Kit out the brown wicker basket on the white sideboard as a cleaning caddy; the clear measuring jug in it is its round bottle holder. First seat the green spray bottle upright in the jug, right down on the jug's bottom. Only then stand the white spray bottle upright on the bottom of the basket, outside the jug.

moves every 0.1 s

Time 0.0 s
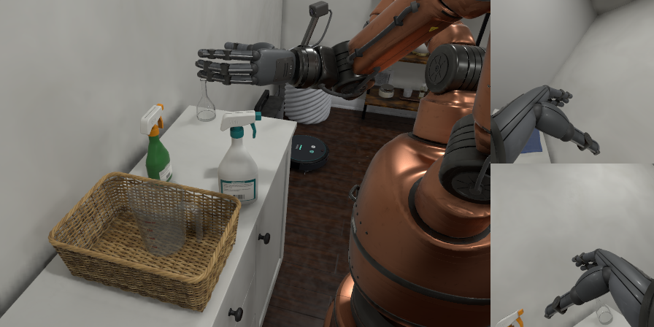C537 R522616509406500467470457585081t513490603i518589604m503590605r489590602e611571534 L491560391406495533532519593081t513510603i518411604m503411605r489410602e576521355

Rt500501500i500499500m500499500r500499500
R494499498501499499500t500505501i500495501m500495500r500495500 L500498493500499500500
R484498494503498496500i500493501 L500495483500496500500
R473496489506497493500t500507501i500493501m500495500r500495500 L500493470500493500500
R463496486508496490500i500496500m500495500r500495500 L500491459500490500500
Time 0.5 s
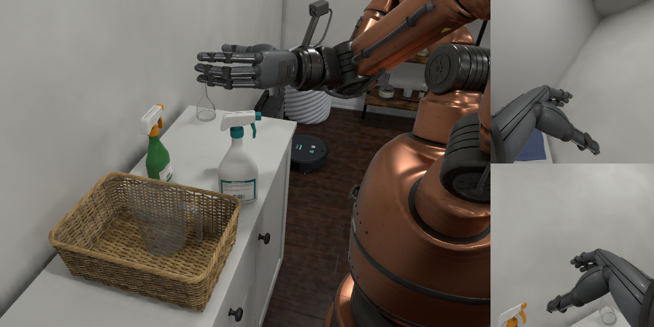C537 R513615505407510464464454581073t513497605i518581606m503584605r490584602e606569532 L491558381404495526524519595081t513510603i518411604m503411605r489410602e580521352

R459496485510496488500t500502500i500499500m500499500 L502490452500488500500
R460497485510495487500t500507501i500497500m500498500r500497500 L505490451500486500500
R461497485510495487500t500501500i500499500m500499500 L507491450500485500500
R462498486510495487500t500507501i500496501m500497500 L509493451500485500500
R463499487511495486500t500498500i500501500m500499500 L511494451500484500500
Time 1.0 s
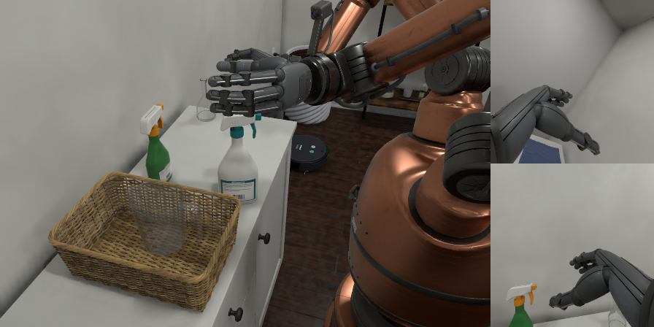C537 R492615496417538460445450567064t513502605i518578606m503580605r490580602e594559524 L495553353400495499498519598081t513510603i518411604m503411605r489410602e592522346

R464500487511495486500t500498499m500499500 L513496452500484500500
R464500487510495487500 L515497452500483500500
R464500486510495487500 L517498453500483501500
R465502486510495487500t500499500 L519500454500483501500
R465502486510495487500 L522502455500483500500
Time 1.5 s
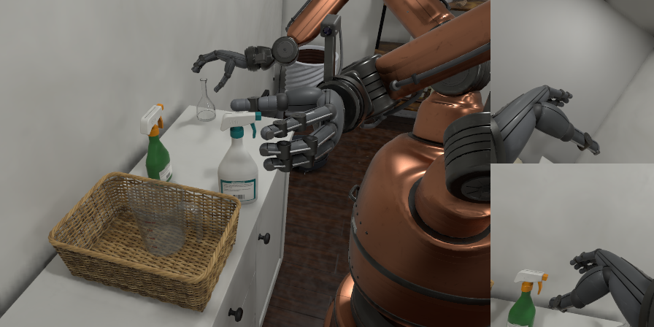C537 R474616489432563462428454552068t513499604i518579606m503580605r490580602e581553513 L503552329405494471470519594081t513510603i518411604m503411605r489410602e599522344

R464503486511495487500 L524504456500484500500
R463504486511494487500 L526505457500484500500
R461506484510494486500 L528506458500485500500
R460507484510495486500 L529507460500485500500
R459509483510495487500 L530509462500486500500
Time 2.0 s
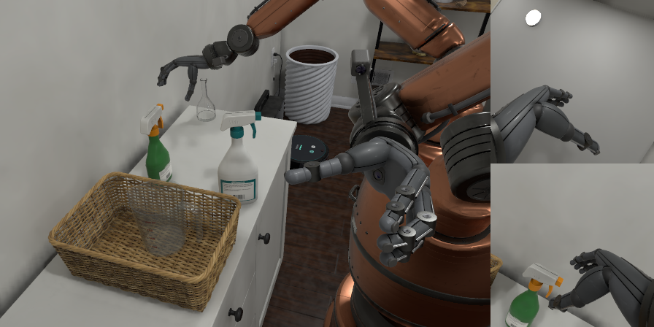C537 R452621480457586472412467533068t513499605i518579606m503580605r490580602e563553494 L521556302419495442442519579081t513510603i518411604m503411605r489410602e604523345

R457511482510496488500 L530509464500488500500
R463511483508497492500 L527508470500490500500
R473511487504498497500 L521507478500493500500
R485510494501500499500 L514504488500496500500
L506501497500498500500
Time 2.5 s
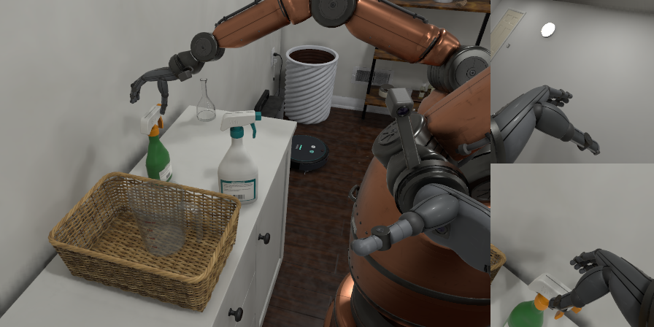C537 R437627473468592478407474527068t513499605i518579606m503580605r490580602e548565475 L533560290427495431432519571081t513510603i518411604m503411605r489410602e606523345

hold
hold
Rt500501500m500499500r500499500
R501501500t500505500i500496500m500495500r500495500
R502503500 L500499500
R502504500t500504500i500496500m500495500r500495500
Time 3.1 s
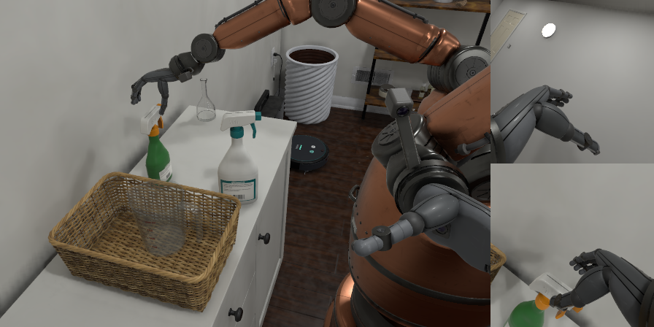C537 R438628473467592478407473527061t513503605i518576606m503576605r490576602e548565475 L533560290428495431432519570081t513510603i518411604m503411605r489410602e606523345

R501504500t500504500i500496500m500495500r500495500
R501505499t500504500i500496500m500495500r500495500
R502505499t500504500i500496500m500495500r500495500
R501505499t500504500i500496500m500495500r500495500
R501505499t500504500i500496500m500495500r500495500
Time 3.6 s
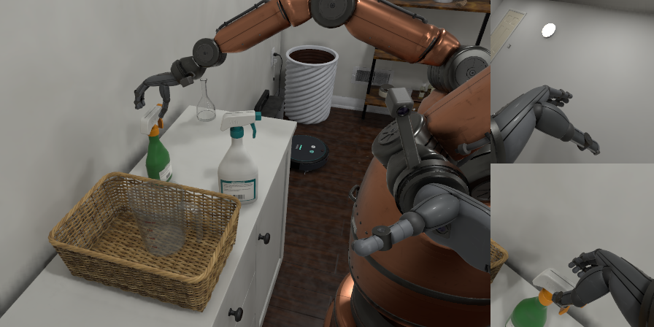C537 R438630473467592478407473527051t513507605i518571606m504570605r490570602e548566475 L533560290428495431432519570081t513510603i518411604m503411605r489410602e606523345

R501505499t500504500i500495500m500495500r500495500
R500505499t500504500i500495500m500495500r500495500
R500505499t500504500i500495500m500495500r500495500
R500505499t500504500i500495500m500495500r500495500
R500505499t500504500i500494500m500495500r500495500
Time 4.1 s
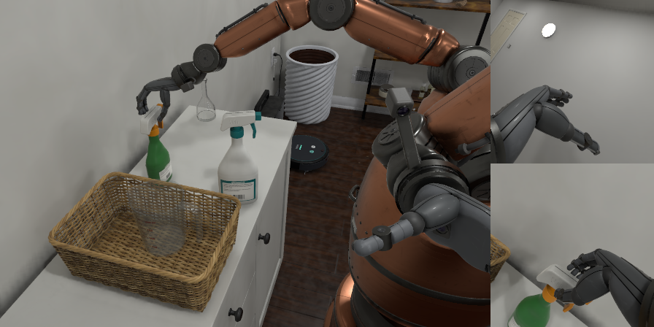C537 R438634472467592478407474527036t513514605i517563606m504561605r490561602e547567475 L533560290428495431432519570081t513510603i518411604m503411605r489410602e606523345

R500504499t500504500i500494500m500495500r500495500
R500504499t500505500i500494500m500495500r500495500
R500505499t500505500i500494500m500495500r500495500
R500504499t500505500i500494500m500495500r500495500
Rt499500500i500494500m500495500r500495500
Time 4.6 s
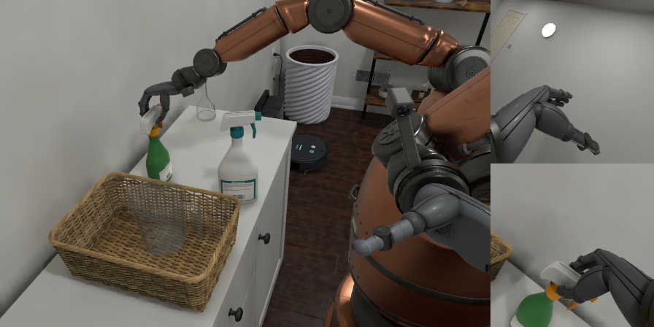C537 R438636472467592478408473527022t513519605i517555606m504554605r490553602e546569475 L533560290428495431432519570081t513510603i518411604m503411605r489410602e606523345

Rt500502500i500498500m500499500r500494500
Rt501516496i500491497m500497498r500496500
Rt503529490i499486494m500494497r500497499
Rt504535485i499481492m500491496r500494498
Rt503533486
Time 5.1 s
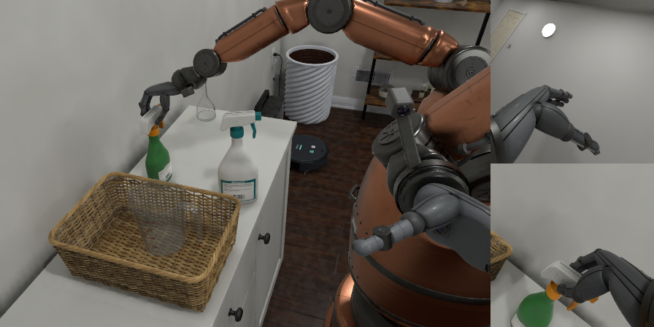C537 R438636472467592478407473527019t514522604i517554606m503552605r489550603e546569475 L533560290428495431432519570081t513510603i518411604m503411605r489410602e606523345

R500500500500501500500t503533486i500479491m501490496
Rt502533486r501494498
R500500499500500500500
hold
R500494500
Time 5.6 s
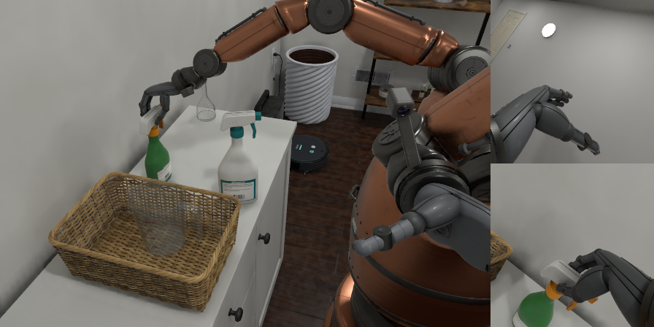C537 R438636471468592479407474527018t515521605i519553606m504551605r489549603e546569475 L533560290428495431432519570081t513510603i518411604m503411605r489410602e606523345

R500485499
R500470496500501501500
R501457493500502500500
R503449487500502500500t501535485i497481492m500492497
R504448481500503500500
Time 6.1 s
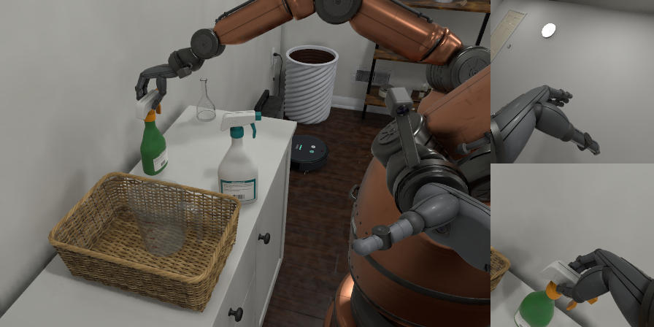C537 R439620468468592479408474529018t514521605i518552605m504551605r489549603e549559468 L533560290428495431432519570081t513510603i518411604m503411605r489410602e606523345

R505451476499504499500
R506455472499505499500
R507458467500505499500
R508462463500505499500
R509466459500505499500
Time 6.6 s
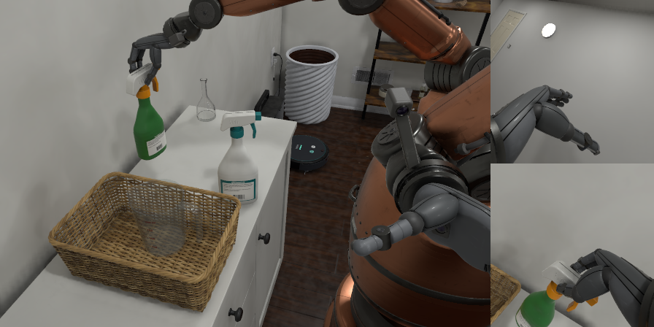C537 R442597452468593481410476538018t514521605i515553605m504551605r489548602e556549449 L533560290428495431432519570081t513510603i518411604m503411605r489410602e606523345

R509472456500504499500
R509480453500504499500t500534485r501495498
R510487451499505499500
R510495451499504499500
R510503453500503499500
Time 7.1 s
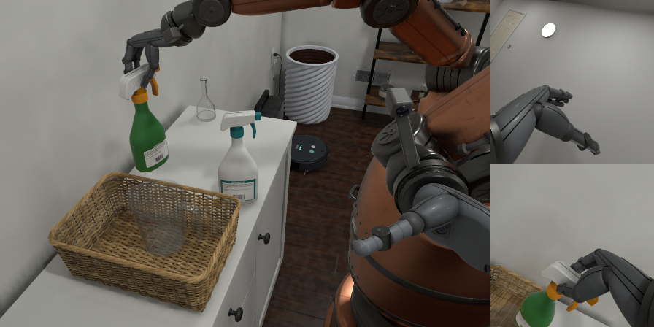C537 R448588426468593483413479545018t514521605i515553605m504551605r489548602e562549429 L533560290428495431432519570081t513510603i518411604m503411605r489410602e606523345

R508508462500502500500
R506509472500502500500
R504505484
R502501494
hold
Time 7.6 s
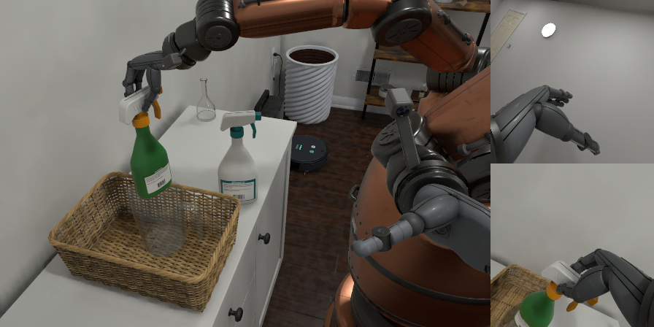C537 R451592412468593484415479548018t514521605i515553605m504551605r489548602e564553420 L533560290428495431432519570081t513510603i518411604m503411605r489410602e606523345

Rt499534485
hold
hold
hold
R502497501
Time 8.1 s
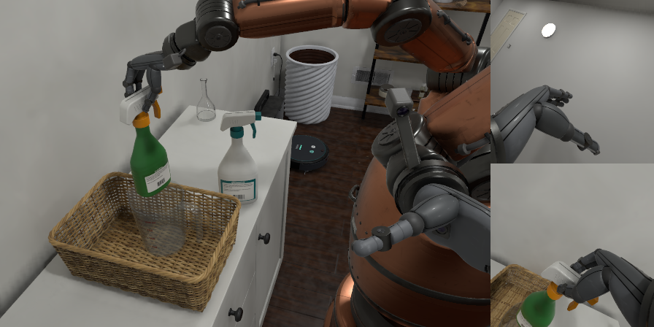C537 R451592413468593484415479548018t512521605i515553605m504551605r489549603e564553420 L533560290428495431432519570081t513510603i518411604m503411605r489410602e606523345

hold
hold
R501499499
R502505499499500500500
R503513499
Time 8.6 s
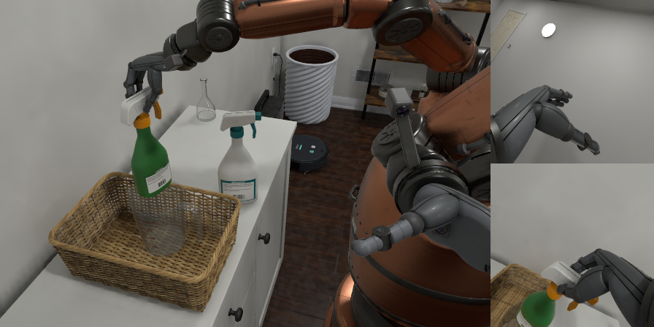C537 R451594413468593483415479548018t512521605i515553605m504551605r489549603e564552420 L533560290428495431432519570081t513510603i518411604m503411605r489410602e606523345

R502523499498500500500
R502531499
R501535499499500501500
R501536499
R502536500r501493497
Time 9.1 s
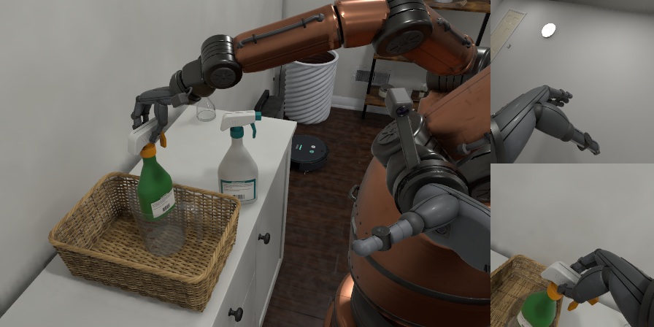C537 R451611412467593481415480548018t512521605i515553605m504551605r489549603e563557416 L533560290428495431432519570081t513510603i518411604m503411605r489410602e606523345

R501536501
R501534500
R501531500
R501523500
R501515500
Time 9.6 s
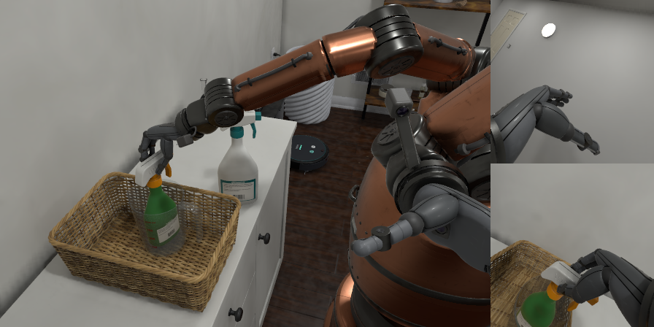C537 R452630412467593482415480548018t512521605i515553605m504551605r489549602e560565413 L532560290428495431432519570081t513510603i518411604m503411605r489410602e606523345

R501508501499500500500
R501506501
hold
hold
hold
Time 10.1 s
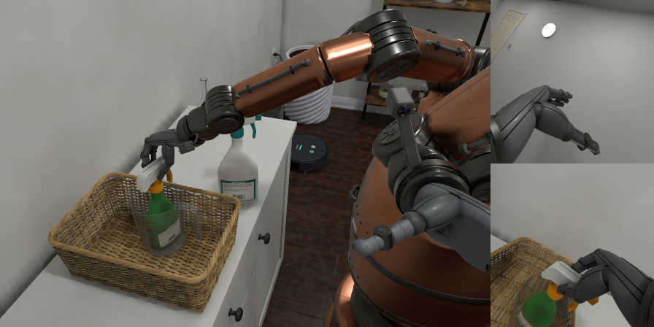C537 R452633412467593481415480548018t512521605i515553605m504551605r489549602e559567413 L533560290428495431432519570081t513510603i518411604m503411605r489410602e606523345

hold
R500498500
hold
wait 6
R501499500t499526491i502483494m500494498r501495498
Rt499509498i501495499m500498499r500498499
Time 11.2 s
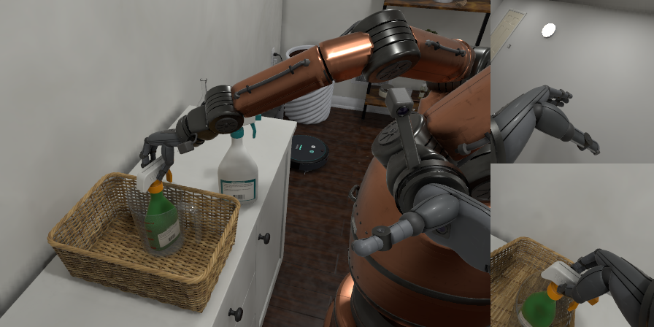C537 R452633412467593481415480548019t512521605i516553605m504551605r489549602e559567413 L533560290428495431432519570081t513510603i518411604m503411605r489410602e606523345

R500499500t500499500i499501500m500501500r500501500
Rt500498500i498503500m500503500r500503500
Rt500496500i498505500m500505500r500504500
R501500500t500493499i500512499m500510499r500514500
Rt500495500i501509500m500509500r500511500
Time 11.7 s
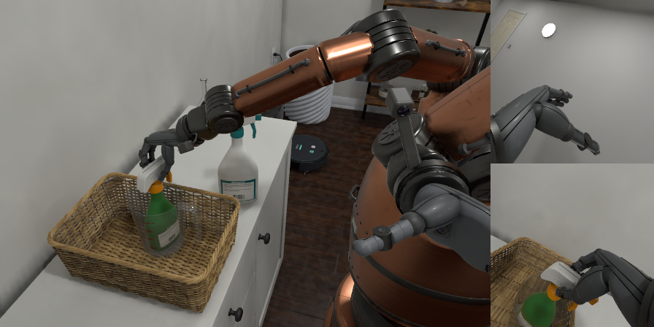C537 R452633412467593481415480548030t512515605i515559605m504557605r489556603e559567413 L533560290428495431432519570081t513510603i518411604m503411605r489410602e606523345

Rt501499500i502505500r500509499
Ri502501500
Rt500502500r500501500
hold
hold
R502490502t500489500i500511500m500512500r500512500
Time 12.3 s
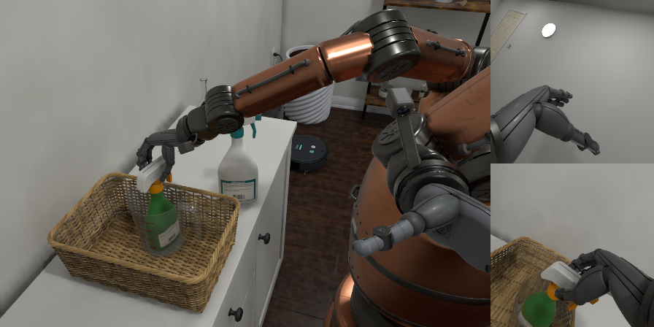C537 R452632412468593481415480548037t512514605i517564605m504563605r489564602e559567413 L533560290428495431432519570081t513510603i518411604m503411605r489410602e606523345

R505479505t500485500i500516500m500517500r500515500
R511468510499505499500r500513500
R516463515499511498500
R521464517498515498500
R524469519497517498500
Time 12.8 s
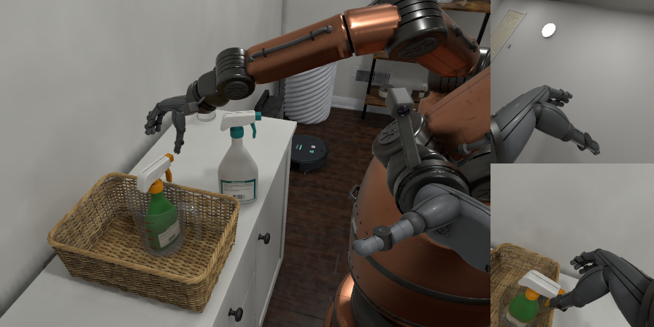C537 R460615419467593484424484563068t512500605i517580605m504580605r489579603e567556412 L533560290428495431432519570081t513510603i518411604m503411605r489410602e606523345

R526475521497518498500t500499500
R526481521498518498500
R527486521498518498500
R528490522498518498500
R529493523497518498500
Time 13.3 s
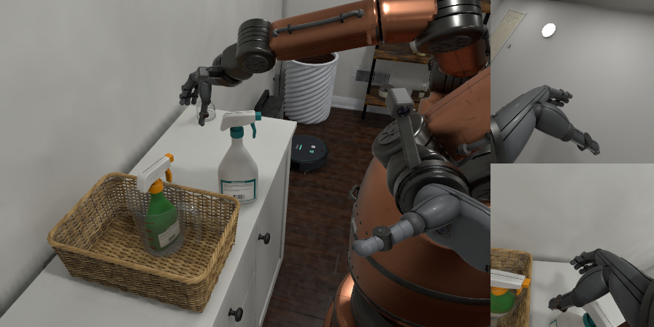C537 R473607431465593490447489584068t512499605i517580605m504580605r489580603e578552405 L533560290428495431432519570081t513510603i518411604m503411605r489410602e606523345

R529497523497517498500
R530501524498517498500
R531505524498517498500
R532510525497518498500
R531515525498516498500
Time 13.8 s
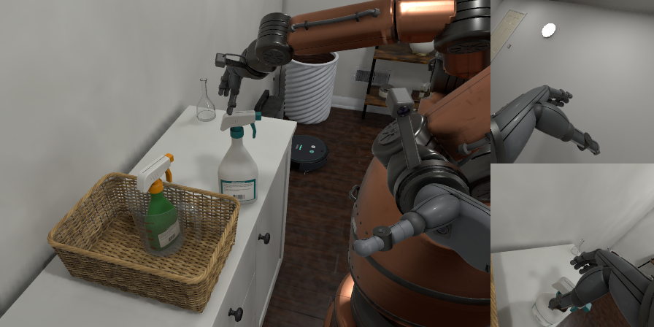C537 R492609446466594497480496598068t512499605i517580605m504580605r489580603e584551401 L533560290428495431432519570081t513510603i518411604m503411605r489410602e606523345

R523518521499511498500
R514519513499506499500
R506512506
R502504502
hold
hold
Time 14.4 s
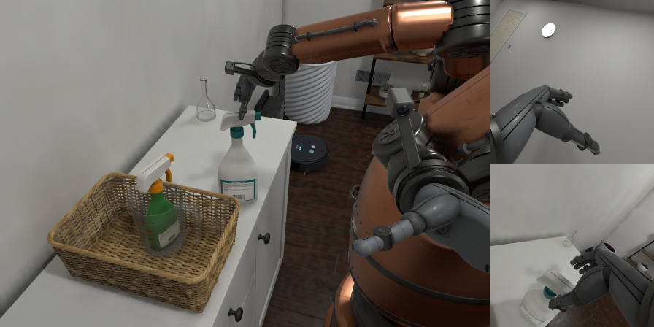C537 R497615451467594498488498599068t512499605i517580605m504580605r489580603e585552400 L533560290428495431432519570081t513510603i518411604m503411605r489410602e606523345

hold
hold
R499500500
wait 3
R500501500t500504500i500494500m500495500r500496500
R500503500
R501504501i500494500m500495500r500496500
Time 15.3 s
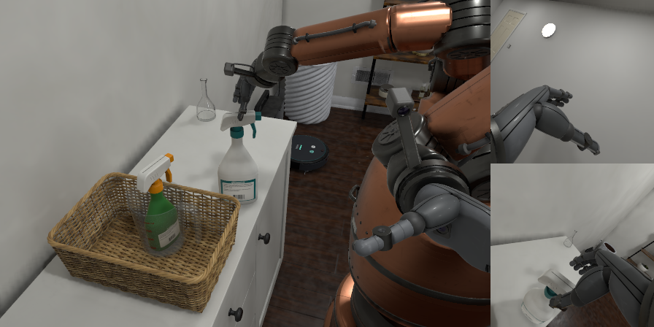C537 R497616451467594498488498599061t512502605i517575605m504576605r489577603e584553400 L533560290428495431432519570081t513510603i518411604m503411605r489410602e606523345

R501504501t500503500i500494500m500495500r500496500
R501505500t500503500i500495500m500495500r500496500
R500505500t500503500i500495500m500495500r500496500
R500505500t500503500i500495500m500495500r500495500
R500505500t500504500i500495500m500495500r500495500
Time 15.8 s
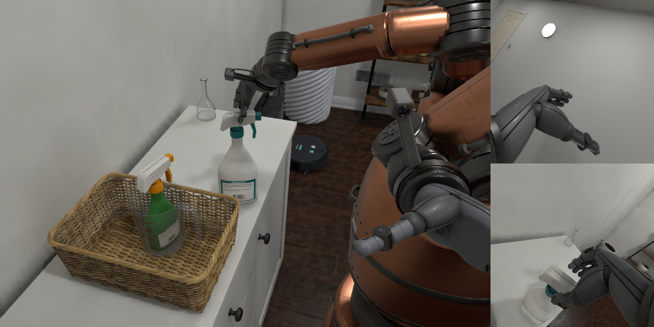C537 R497619451467594499488497599050t512506605i517567605m504569605r489571603e584554400 L533560290428495431432519570081t513510603i518411604m503411605r489410602e606523345

R500505501i500495500m499495500r500495500
R499505501t500504500i500495500m499495500r500495500
R499505500t500504500i500495500m500495500r500495500
R499505500t500504500i500495500m500495500r500494500
R499504500t500505500i500495500m500495500r500494500
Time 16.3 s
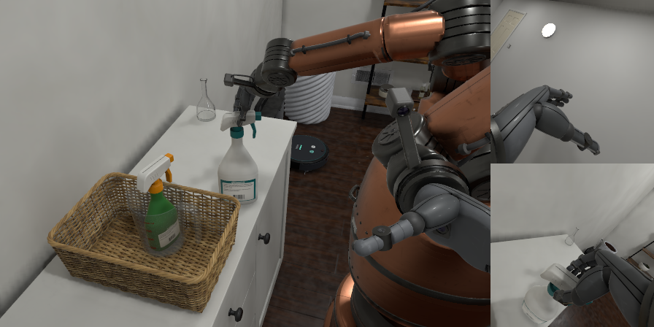C537 R496622451467594498488498599038t512511605i517560605m503562605r489563603e582555399 L533560290428495431432519570081t513510603i518411604m503411605r489410602e606523345

R499504500t500505500i500495500m500495500r500494500
R499505500t500505500i500495500m500495500r500494500
R499505500t500505500i501500500m500495500r500494500
R499504500t500506500m500495500r500494500
Rt500506500m500495500r500494500
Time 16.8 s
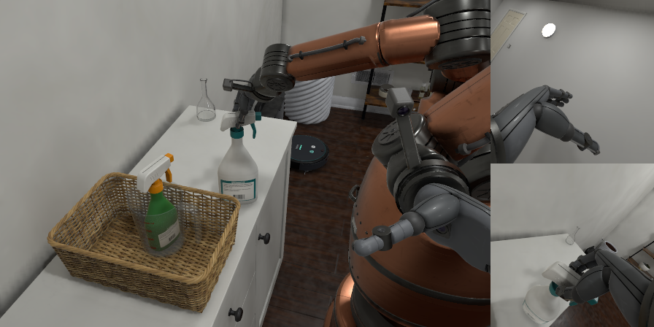C537 R496624452467594499488497599025t513518605i518556605m503554605r489554603e581556399 L533560290428495431432519570081t513510603i518411604m503411605r489410602e606523345

Rt500506500i500501500m500500499r500494499
Rt501508498i499496499m500498499r501497499
Rt502521493i499489497m500494497r501496499
Rt503530487i499483494m501490496r501495498
R500499500t503532486i500482494m501489496r501494498
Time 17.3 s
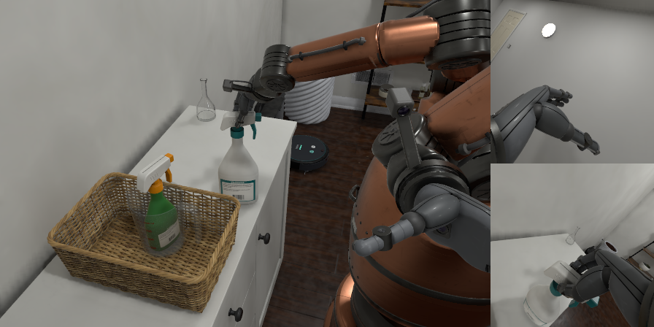C537 R496625452467594499488497599019t514523604i517555605m503553605r489550603e581557399 L533560290428495431432519570081t513510603i518411604m503411605r489410602e606523345

Ri500481493m501488495
Rt501531486
R500499500
Rt501532485
R500494500
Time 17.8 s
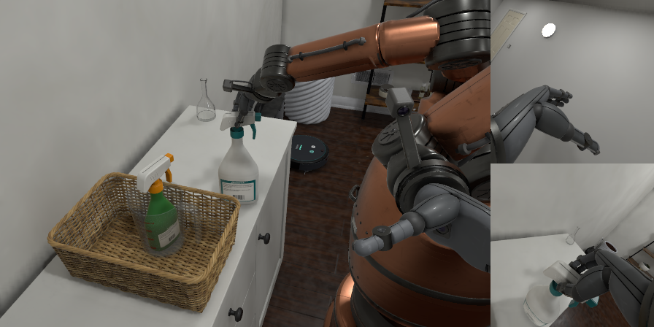C537 R496625451467594499488497599018t514522605i519554605m504552605r490550603e581557399 L533560290428495431432519570081t513510603i518411604m503411605r489410602e606523345

R500485500
R499470498500499500500
R500455495500496500500
R499448491500492500500
R498447486500488500500
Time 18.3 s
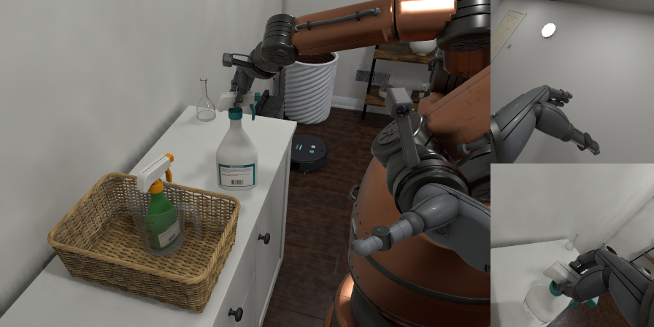C537 R495608449468595496482498598018t514522604i519554605m504552605r490550603e586548402 L533560290428495431432519570081t513510603i518411604m503411605r489410602e606523345

R496449481500486500500
R494450477500485501500
R491455471500484501500
R489460466500483500500
R487466461499482500500
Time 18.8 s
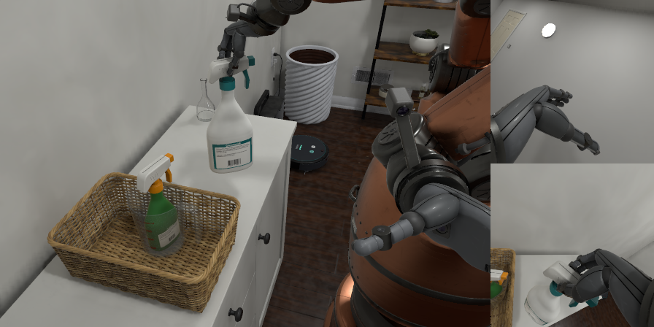C537 R491584434470595487454497589018t514522604i519554605m504552605r490550603e594537410 L533560290428495431432519570081t513510603i518411604m503411605r489410602e606523345

R484472458499482500500
R482480455500483500500
R480488454500484500500
R478496454499484501500
R476503455499484501500e478515498
